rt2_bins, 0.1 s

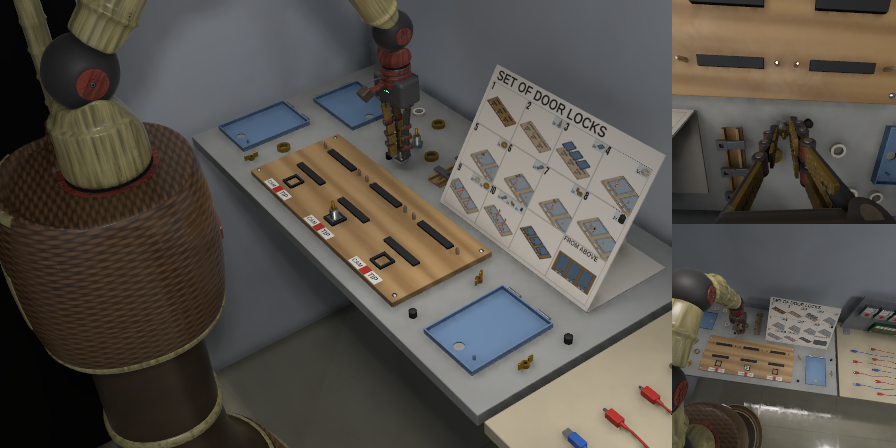R 634 147 869, 0 0 -100, -33 95 0, 16. Base. Camera 86 -1443 1959, 19 77 -61, 95 -31 -10

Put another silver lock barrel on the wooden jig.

0 120 129 140 128 128 127 255 128 128 128
